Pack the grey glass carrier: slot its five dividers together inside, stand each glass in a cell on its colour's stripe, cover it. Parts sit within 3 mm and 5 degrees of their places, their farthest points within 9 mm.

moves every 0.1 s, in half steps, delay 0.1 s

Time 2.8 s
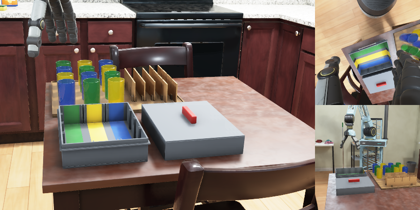C520 R434556507500600501515499599152t500408676i530590678m500590678r470590678e346412519

hold
R503500507500502500500t500503500i500497500m500497500r500497500
R511502517500504500500t500507500i500493500m500493500r500493500
R521506533500508500500t500510500i500490500m500490500r500490500
R532508550500512500500t500510499i500490499m500490499r500490499
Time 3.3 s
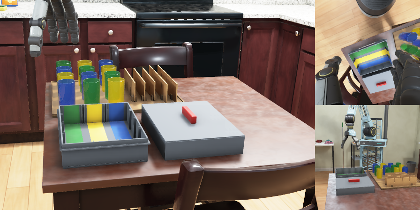C520 R436556509500600501517500599148t500413677i530584679m500584679r470584679e347413519

R540510563498516499500t500509499i500490499m500490499r500490499
R545510573498520499500t500507500i500490500m500490500r500490500
R549512578498522499500t500507500i500490500m500490500r500490500
R550512581500522500500t500507500i500490500m500490500r500490500
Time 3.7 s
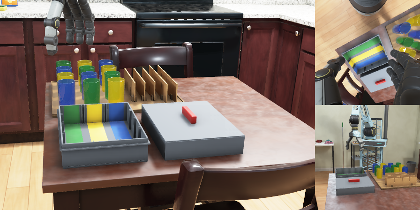C520 R444558522500600500529500596125t500423676i530571678m500571678r470571678e353415524

R551512579500520500500t500507500i500489500m500489500r500489500
R551512579500520500500t500508499i500489500m500489500r500489500
R551512579498520499500t500508499i500489500m500489500r500489500
R551512579498520499500t500509500i500489500m500489500r500489500
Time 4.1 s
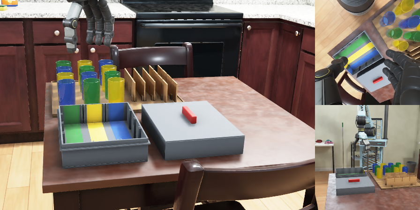C520 R454561538499600499543501590102t500432676i530558678m500558678r470558678e363418530

R548512580500520500500t500509500i500489500m500489500r500489500
R550512581500522500500t500510500i500488500m500488500r500488500
R551512579500522500500t500510500i500488500m500488500r500488500
R551512579498520499500t500510500i500488500m500488500r500488500
